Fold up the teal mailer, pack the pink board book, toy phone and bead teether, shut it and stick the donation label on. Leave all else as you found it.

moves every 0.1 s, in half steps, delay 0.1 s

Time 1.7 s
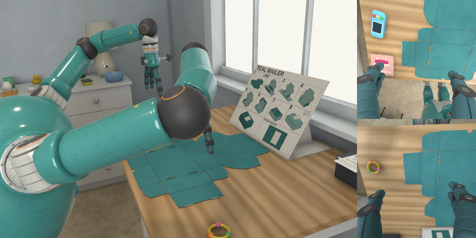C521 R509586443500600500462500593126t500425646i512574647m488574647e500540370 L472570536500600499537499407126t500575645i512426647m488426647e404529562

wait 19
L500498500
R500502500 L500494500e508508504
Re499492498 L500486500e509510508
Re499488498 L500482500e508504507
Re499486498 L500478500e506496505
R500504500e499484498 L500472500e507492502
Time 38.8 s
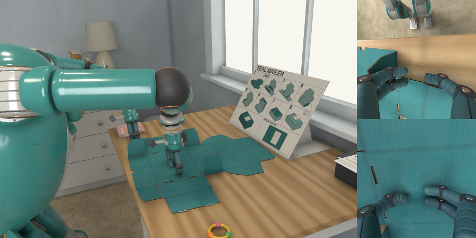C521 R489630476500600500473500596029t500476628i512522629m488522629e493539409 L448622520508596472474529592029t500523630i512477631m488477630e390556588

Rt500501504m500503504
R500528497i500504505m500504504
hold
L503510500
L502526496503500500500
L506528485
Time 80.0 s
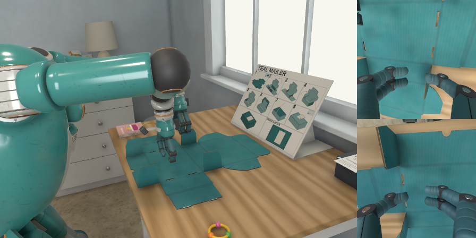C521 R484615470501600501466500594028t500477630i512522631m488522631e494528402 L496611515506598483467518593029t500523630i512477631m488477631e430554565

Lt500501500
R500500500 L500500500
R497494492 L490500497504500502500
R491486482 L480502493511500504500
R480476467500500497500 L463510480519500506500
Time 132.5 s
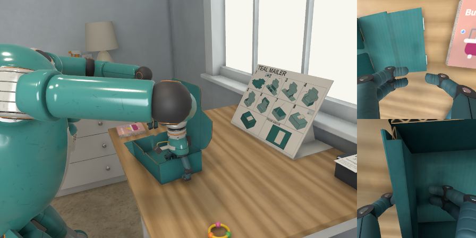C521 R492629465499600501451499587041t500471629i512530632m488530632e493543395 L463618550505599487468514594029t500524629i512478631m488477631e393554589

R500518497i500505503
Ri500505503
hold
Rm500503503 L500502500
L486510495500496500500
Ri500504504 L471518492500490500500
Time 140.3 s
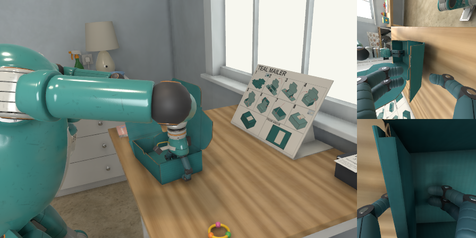C521 R493629465499600501451498587040t500471630i512528631m488528631e493543395 L450601537540556427473583549045t500532629i512469631m488469631e353558590

L495520514
Ri500508504 L492540523
L493554518
L501556502
L520540470494500499500e518538491
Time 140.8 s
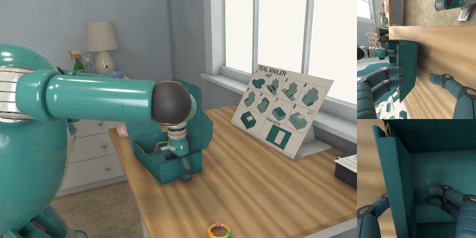C521 R493629465499600501451499587039t500471630i512528630m488528631e493543395 L448608540540556427473583549045t500532629i512469631m488469631e352562588

L537516440489500496500e533540490
L544498425487500492500
L544488425486498491500
L538486431486498491500
L536486438490500493500
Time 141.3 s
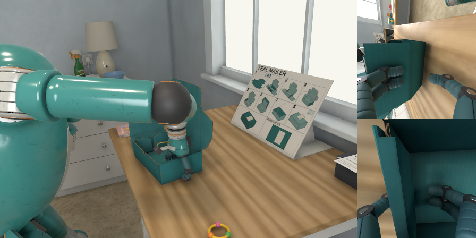C521 R493629465499600501451499587040t500471630i512528630m488528631e493543395 L456612527542548423477588542045t500532629i512469631m488469631e359573585

L530488447501500502500
L526488455512500509500
L522490463521500512500e561456522
L518496471528500514500m500499500
L511500482530500517500
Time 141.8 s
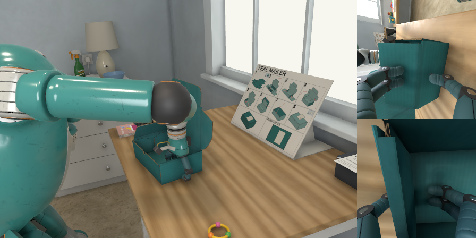C521 R493629465499600501451499587040t500471630i512528630m488528630e493543395 L464609512542548423476588542045t500532629i512469630m488470630e372573585

L507506490532500519500
L507508492532500519500
L507508492529500516500
L505508496518500511500t500500501
Lm500499501
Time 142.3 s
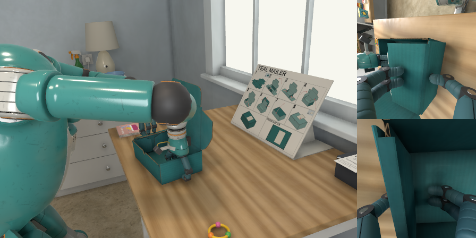C521 R493629465499600501451499587040t500471630i512528630m488528630e493543395 L466610508532575442464566566046t500532629i512469630m488469630e387565587

Ri500508505 L503504500501500502500i500499501
hold
L502504499501500502500t500501501i500504501m500504501
L503508498513500508500m500505500
L504514495526500515500t500501500i500505500m500505500
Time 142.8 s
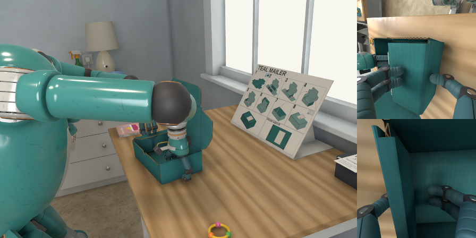C521 R493629465499600501451499587040t500471630i512528630m488528630e493543395 L466610508531578445462563568046t500533630i512469630m488469631e389564586

L505518496533500518500i500505500m500506500
L503520498536498515500i500505500m500505500
L502522499537498512500t500496499i500502499m500502499
L502524499536498511500i500501499m500501499
L503526500536498508500t500496499i500501500m500501499
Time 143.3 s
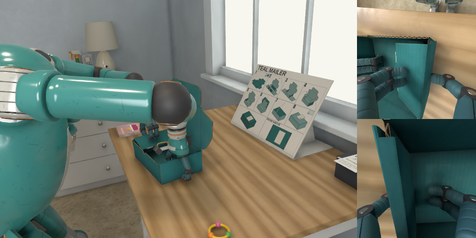C521 R493629465499600501451499587040t500471630i512528630m488528630e493543395 L466614508520593471455535582040t500533630i512475630m488475631e405563581

L501526502536498505500t500496499i500503501m500503500
L500522503534498499500i500503500
L500522503532496493500i500504500m500503500
L500520503528496487500t500497500m500503500
L500518503522498483500t500497500i500504500
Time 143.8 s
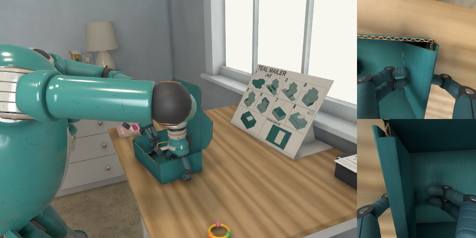C521 R493629465499600501451499587040t500471630i512528630m488528631e493543395 L466620509518598499453509588033t500528629i512477630m488478630e418564572

L500514503517500480500t500497500m500502500
L498512504513500480500t500497499i500504500m500503499
L498510507506500488500t500496499i500504500m500503499
L498510507502500496500t500496499i500505499m500503499
Rm500504503 L499510508t500496499i500506499m500503499
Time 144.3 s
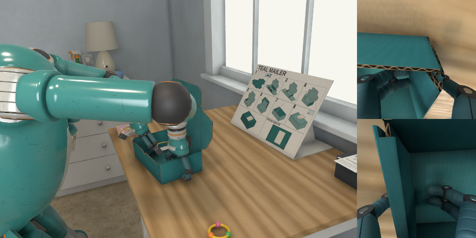C521 R493629465499600501451498587040t500471630i512528630m488528631e493543395 L466623510533593516452502588026t500524628i512480630m488482630e419567570

L499508508t500496499m500504499
Li500507498m500504499
L499506506t500496499i500508498m500505499
Li500508498m500506499
L501508504t500495499i500509497m500506498
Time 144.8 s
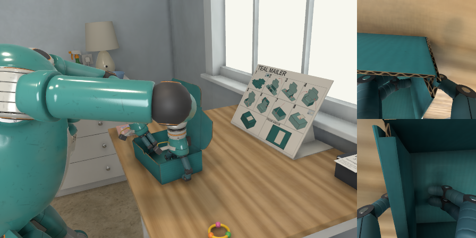C521 R493629465499600501451498587040t500471630i512528630m488528631e493543395 L466624510534593516452502588020t500520627i512482630m488484629e418567571

Lt500495499i500509497m500507498
Lt500494499i500509497
Lt500494499m500507498
Lt500493498i500509496m500508497
Lt500492498i500510495m500508496
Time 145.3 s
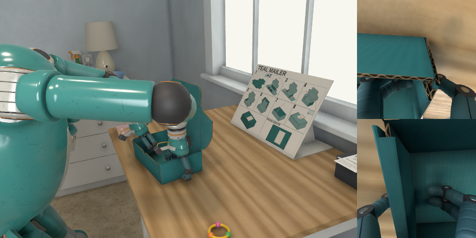C521 R493629465499600501451498587040t500471630i512528630m488528631e493543395 L466624511534593517452502588015t500518627i512485630m488487630e418567571

Li500510495m500509496
hold
L501506502t500491498i500511495m500510495
L501508502e501494502
Lt500490497i500512494m500511494e501496502
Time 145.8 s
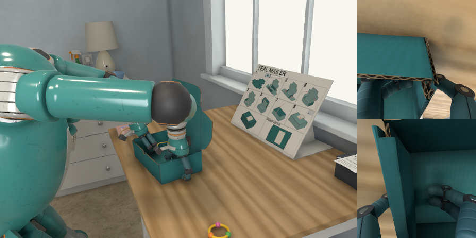C521 R493629465499600501451498587039t500471630i512528630m488528631e493543395 L465624511534593517452502588013t500517627i512486630m488488630e418567571

L503510500
hold
L503510500
L502512499t500490496i500510494m500510494
hold
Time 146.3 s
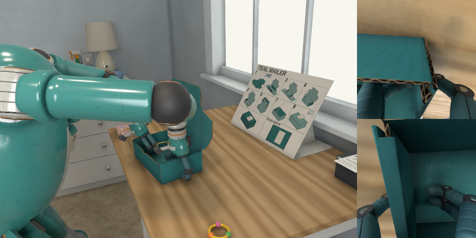C521 R492629466499600501451499587039t500471630i512528630m488528631e493543395 L465625511534593517452502588009t500516627i512489630m488490629e418567571

L502510499t500489496i500510494m500510494
hold
hold
R501512494 Lt500488495i500511493m500511493
R504500492
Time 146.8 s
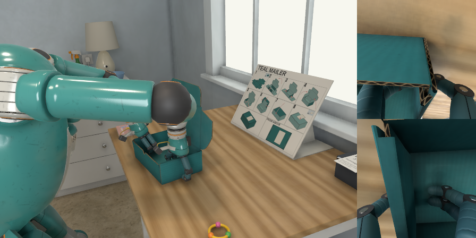C521 R492629466499600501451499587039t500471630i512528630m488528631e493543395 L465625511534593517452502588008t500515626i512490629m488490629e418567571

R504474489
R504448489
R507428492i500497498m500498498
R504426495i500493496m500496497 Lt500485495i500513493m500514493
R503428498
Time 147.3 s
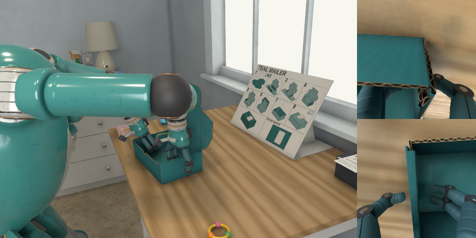C521 R494619463500600500451500587044t500471630i512535635m488531633e493538392 L465625511534593517452502588007t500515626i512491628m488491628e418567571

R500434497i500496498e498458494
R500460500 Lt500486494i500513492m500514491
R500488500
hold
hold
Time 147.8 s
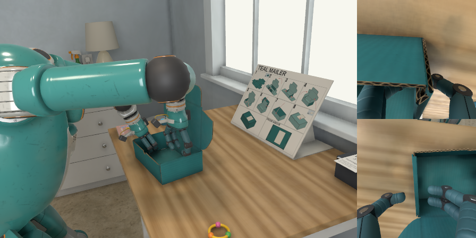C521 R494606463500600500451500587040t500471629i512528631m488528630e493530390 L465625511534593517452501588005t500514627i512492629m488492629e418567571

hold
R495498524510488503500t500504500i500495499m500496500
R489494548518476504500t500511500i500489499m500489500
R484492559521472504500t500504498i500496498m500497499
R484492559521472504500t500499500i500498500m500498500
R486492558521470504500t500500501i500496500m500495500
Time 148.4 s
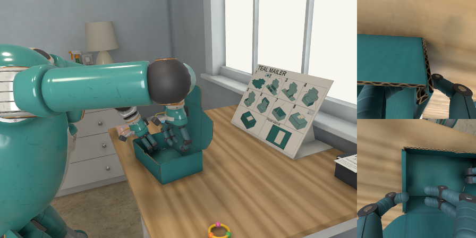C521 R492604471497599510440490579026t500478629i512521630m488521630e493531392 L465625511534593517452501588005t500514627i512492629m488492629e418567571

R489492558522470503500t500501501i500496501m500496501
R486494558522472503500t500504500i500496500m500495500
R486494558521472504500t500505499e501514522
R486492558522470506500t500505497i500496498m500496498e501514524
R487492560521472504500t500511494i500491496m500491496
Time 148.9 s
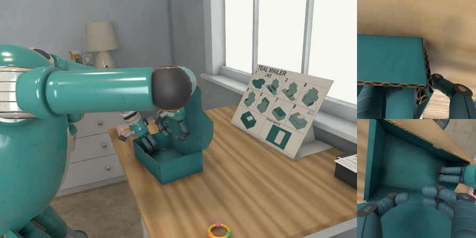C521 R487602486489596526423476559022t500479630i512518630m488518631e494536397 L465625511534593517452501588005t500514627i512492629m488492629e418567571

R483498560518476504500t500500499i500499500m500499500
R476498565515480504500t500504499i500496499m500496499
R468504574510488503500t500496504i500504503m500505503
R461508579504496499500m500504502
R459512578502500499500i500504502e489504576
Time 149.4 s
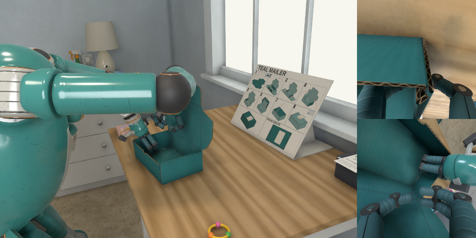C521 R481601505478590538414464535010t500485627i512513629m488513629e493541409 L465625511534593517452501588005t500514627i512492629m488492629e418567571

R461516572 Lt500486495i500513491m500514490
R467520560
R476526545
R488528524
R498528507
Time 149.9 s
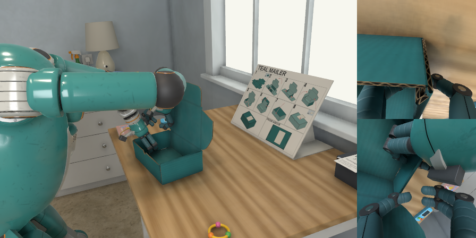C521 R471606523478590538413464535017t500482630i512516631m488516631e490544426 L465625511534593517452501588004t500514627i512492629m488492629e418567571

R502524499
R503522498
R502528496
R501532494t500497502
R500534493t500495504
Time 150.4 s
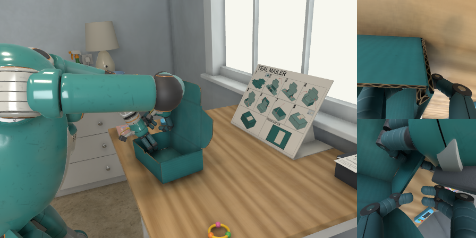C521 R471609524480590539413465535013t500486627i512516631m488516631e489546427 L465625511534592517452501587004t500513627i512492629m488492629e418567571

R500536493t500493506
R498536491t500491507
R497538492t500489508
Rt500487509
Rt500486510
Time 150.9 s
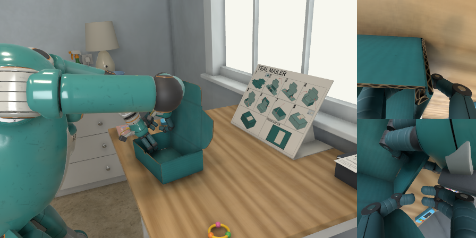C521 R472610523481590539412467535010t500489624i512516631m488516631e489547427 L465625511534592517451501587004t500513627i512492629m488492629e418567571

Rt500484511
Rt500483512
Rt500482512 Lt500487495m500515489
R500538493t500481512 Lt500490497i500511492m500513491
R501540492 Lt500494500i500509494m500510493
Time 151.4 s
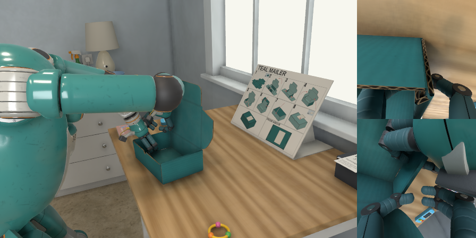C521 R472609523481590539412467535012t500487626i512516631m488516631e489546427 L465626511534592517452501587004t500513627i512492629m488492629e418567571

Rt500481510 Lt500497501i500506495m500508494
R503542490t500481509 Lt500498501i500505496m500507495
R503542490 Li500504497m500505496
R504542489t500481509 Lt500498500i500503497
Lt500499500i500503498m500504497
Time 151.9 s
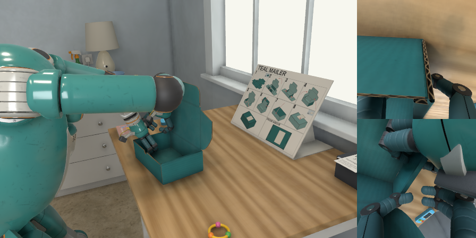C521 R471610523481590539412467535014t500485628i512516631m488516631e489547426 L465626511534593517452501588005t500514629i512492629m488492629e418567571

Rt500480509 Li500502498m500504497
Rt500480508 L503504500
Li500502499m500503498
Lt500499500
R504532489497502510500 Lt500496498i500504498m500505497
R502514493496506511500t500480509 Lt500492496i500507496m500508495
R508496487495514514500e506496488 Lt500490495i500509495m500509494
R517482470496526518500t500484507e512486466 Lt500489495i500509495m500510494
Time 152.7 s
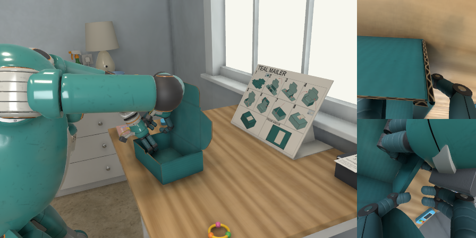C521 R471609523480591537414466538020t500479630i512516631m488516631e489546427 L466626511533593516452502588004t500514628i512492629m488492628e418567571

R529472448494534519500t500489504 L500500500m500511494
R536468428492536516500t500494502 Lm500514493
R532470416491532514500t500510496 Lm500511494
R529478406487526510500t500514495
R529486398484522502500t500513495e506468421 L502500503
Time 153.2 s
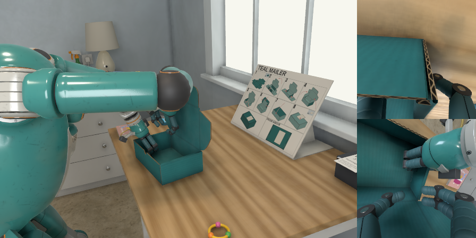C521 R479601506480591537434459563027t500473634i512516631m488516631e493541412 L466626511534593516452502588004t500514629i512493629m488492629e418567571

R527492395480518497500e501462424 L508500507500502500500
R525492394479516496500e497464430 L516500511500504500500
R524494392478516497500e493468430 L526502515500508500500
R524496392479516496500e488472431 L536502521500510500500
R527492392479516496500e484470429 L542502526500510500500
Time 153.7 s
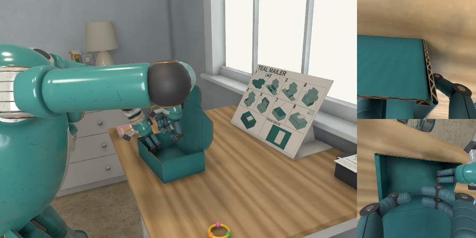C521 R486598477488596523445474579017t500482630i512516631m488516631e493532391 L470626514534593515456502590004t500514629i512493629m488492629e417566572

R530496390480524497500e480474430 L543504528500512500500
R539496388482538499500 L543502528500512500500
R547498385486554501500 L539500526500510500500
R554500382490568503500 L529502518500508500500
R557500382492574503500 L521502512500506500500
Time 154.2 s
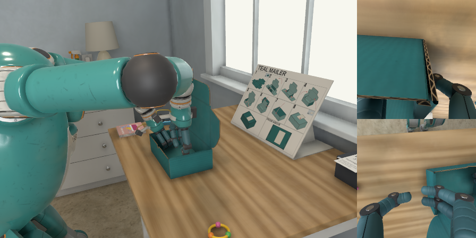C521 R497597446495599511477488596017t500482630i512516631m488516631e487525370 L481626521536593512465502594004t500514629i512493629m488492629e417561574

R557500382494576502500e453482428 L512502506
R555500389492578503500e458478444 L505502504
R550502400492578503500
R547502410491578502500 L501500502500500500500
R541510414491578502500
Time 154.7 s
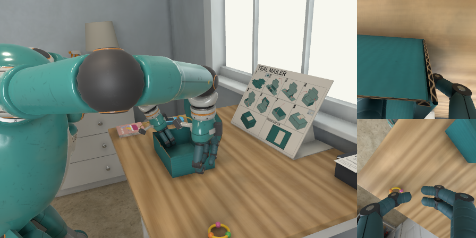C521 R512597417499600507547494588017t500482630i512516631m488516631e475520352 L484626522536593511467502594004t500514629i512493629m488492629e417560574

R540506420493578500500
R539508421492578503500
R531506434494564502500 Lt500489493i500508496
R518504467496532501500
hold
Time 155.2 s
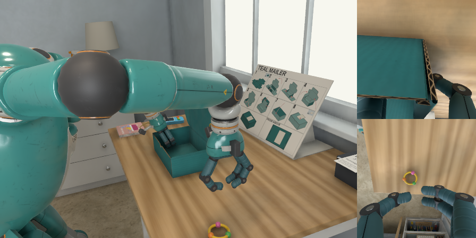C521 R522598397500600500591500542017t500482630i512516631m488516631e471520347 L484626522536593511467502594004t500514629i512493629m488492629e417561574

R498500501500500500500
R498500501
hold
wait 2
R498500501 L497502500
hold
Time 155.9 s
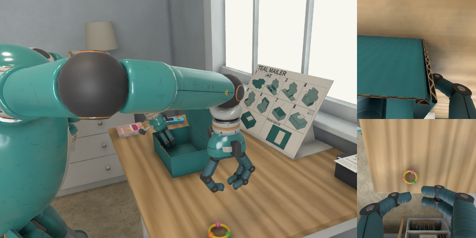C521 R522598397500600500591500541017t500482630i512516631m488516631e471520347 L484626522536593511467502594004t500514629i512493629m488492629e417561574

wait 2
Lt500494496i500505498m500506496
Lt500499500i500501500m500501500
Lt500501500i500499500m500499500
Lt500503500i500497500m500497500
Lt500504500i500496500m500496500
Lt500507501i500491500m500491500
L500500500t500513501i500483501m500483501
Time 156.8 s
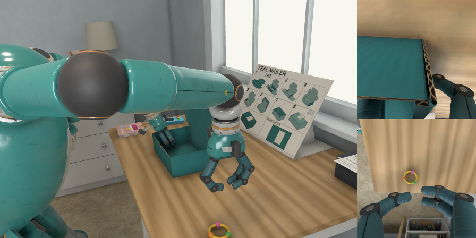C521 R522598397500600500591500541017t500482630i512516631m488516631e471520347 L483626522536593511467502594012t500518629i512489630m488489629e417561574

hold
hold
Lt500502500
hold
Li500499500m500499500
hold
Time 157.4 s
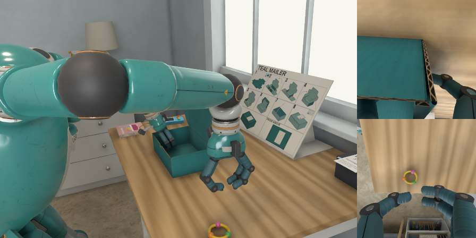C521 R522598397500600500591500541017t500482630i512516631m488516631e471520347 L483626522536593511467502594039t500529630i512473631m488473631e417561574

L500498500
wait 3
Lt500500499
hold
hold
L500482500498500504500
L498444501497500512500
L496416505494500519500
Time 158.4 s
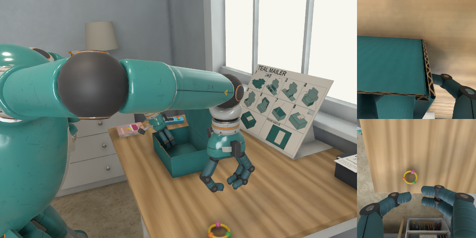C521 R522598397500600500591500541017t500482630i512516631m488516631e471520347 L483625522535593510467502594040t500529629i512472631m488472631e417560575

R499500498 L492410509492500523500
L484414519492500526500
L475420534491498532500
L472438533493498530500
L484468519
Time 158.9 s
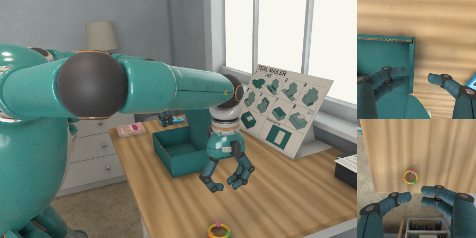C521 R522598397500600500591500541017t500482630i512516631m488516631e470520346 L479602526514599504466501594040t500529629i512472631m488472631e418546577

L496492505
hold
hold
Lt500502502i500498502m500498502
Lt500517508i500482509m500482509
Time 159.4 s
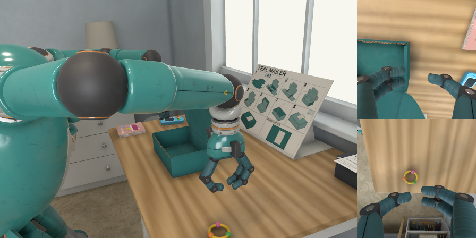C521 R522598397500600500591500541017t500482630i512516631m488516631e470520346 L477598528507600502466500594040t500529629i512472631m488472631e418543578

Lt500543509i500455510m500455510
Lt500562497i500437499m500437499
Lt500554488i500447490m500447490
Lt500533486
Li500486492m500486492
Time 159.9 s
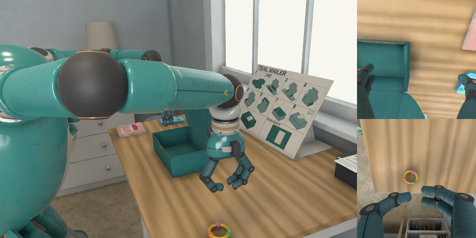C521 R522598397500600500591500541017t500482630i512516631m488516631e470520346 L477598528507600502466500594126t500594631i512407635m488407634e418543578

Li500494496m500494496
hold
L485498516498488501500t500493507i500509505m500510506
L454496549498460501500t500488510i500513508m500513508
L430494577498440501500t500488510i500512507m500513508e418476551
